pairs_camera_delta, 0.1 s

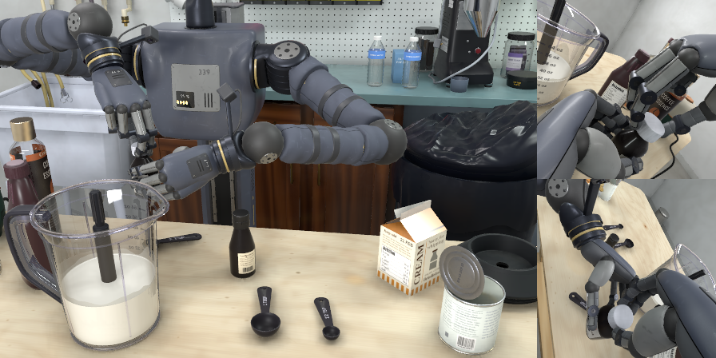R -229 -59 924, 1 91 42, 61 33 -72, 23, tips 15 30 124, 24 70 126, 6 67 124, -10 41 58, -21 41 53. L -225 -14 937, -83 13 54, 47 -36 81, 27, tips 13 -20 124, 21 -62 126, 4 -63 126, -12 -62 121, -28 -57 109. Camera 498, -2 -91 -41

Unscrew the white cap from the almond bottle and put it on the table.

R: position x=-1 y=-1 z=+1 rotation rx=+0.2 ry=-0.9 rz=-0.3 grip=-2 thumb thumb_x=+0 thumb_y=-1 thumb_z=+0 middle middle_x=+0 middle_y=+0 middle_z=+0 ring ring_x=+0 ring_y=+0 ring_z=+0 little little_x=+0 little_y=-1 little_z=+1 | L: position x=+2 y=+0 z=+0 rotation rx=-0.4 ry=+1.1 rz=+0.4 grip=-15 thumb thumb_x=+4 thumb_y=-46 thumb_z=-19 index index_x=-1 index_y=+27 index_z=-13 middle middle_x=+1 middle_y=+15 middle_z=-6 ring ring_x=+0 ring_y=+5 ring_z=-2 little little_x=+0 little_y=+0 little_z=+0
